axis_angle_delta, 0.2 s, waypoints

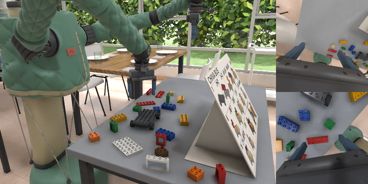R 588 -134 805, 0 0 -100, -82 -57 1, 107. L 795 204 1048, 0 0 -100, 0 -100 0, 110. Base. Camera 874 -1082 1154, -29 90 -32, 95 30 -2

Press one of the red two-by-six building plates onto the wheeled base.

right position: 0.5 2.4 -1.6; rotation: 0.08 -0.09 -0.99 5.0
left position: 0.0 0.0 0.1; rotation: 0.97 -0.25 0.00 0.1
base: 0.0 0.0 0.0
